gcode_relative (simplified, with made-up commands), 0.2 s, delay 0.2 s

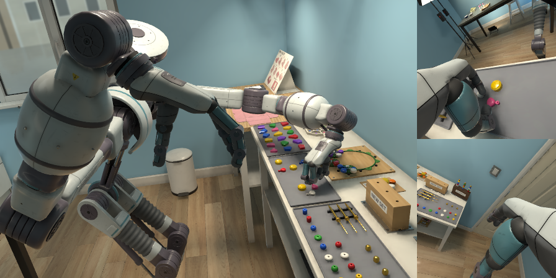R 476 -704 1299, 0 0 -100, 100 0 0, 119, tips 21 -14 152, 30 130 154, 6 130 155. L 760 -104 882, 0 0 -100, 72 69 0, 13, tips 24 -34 133, 26 -82 135, 9 -54 92. Camera 611 -1231 1546, -19 91 -37, 98 15 -13

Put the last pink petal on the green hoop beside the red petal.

T2 G91 G1 X0.1 Y-0.3 Z-0.1 A0.0 B0.0 C0.0 S13.4
